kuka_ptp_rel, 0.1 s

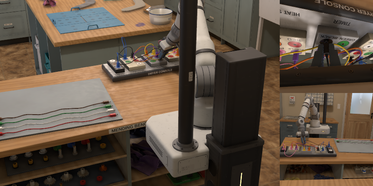R joints 16 52 79 49 28 -78, 795 -132 81, 54 21 -81, -36 93 0, 11. Torso joints 544. Base. Camera -1238 728 937, 85 -30 -44, -35 -94 -2

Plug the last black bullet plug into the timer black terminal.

PTP_REL {A1 -0.01, A2 0.73, A3 -0.56, A4 0.21, A5 -0.10, A6 -0.22}
GRIP(0.2)
